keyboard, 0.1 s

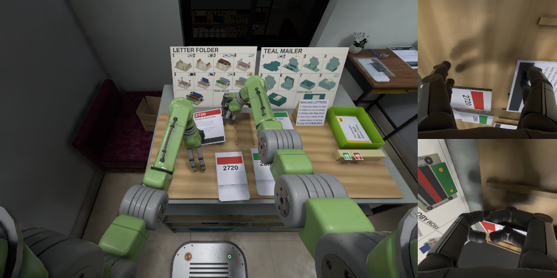R 78 678 642, -43 86 29, 1 32 -95, 0, tips 0 0 147, 18 11 108, -18 11 108, -18 -11 108. L -42 676 394, 20 98 -9, -3 10 99, 126, tips 18 74 146, 18 -74 147, -18 -74 146, -18 74 146. Base. Head 0 55. Camera 721, 0 82 57, 100 0 0

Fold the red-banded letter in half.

R> a4 r1
